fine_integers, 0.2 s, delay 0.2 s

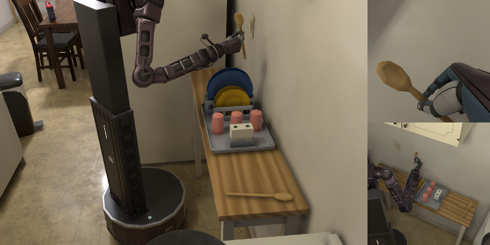R 364 -398 402, 91 31 28, 30 -95 10, 1, tips 13 30 105, 13 50 106, 6 38 54, -8 35 49, -18 35 44. Base. Camera -687 -1380 871, 50 68 -54, 79 -61 -4
36430,-39835,40188,-17362,-3905,-23678,103,1333,3004,10505,1303,4972,10608,552,3762,5400,-803,3524,4851,-1832,3472,4363,0,0,0

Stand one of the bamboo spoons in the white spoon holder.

36399,-39810,40193,-17365,-3918,-23680,49,1462,3896,10254,1434,4076,10337,550,3758,5382,-808,3497,4883,-1793,3400,4432,-6931,-10522,334
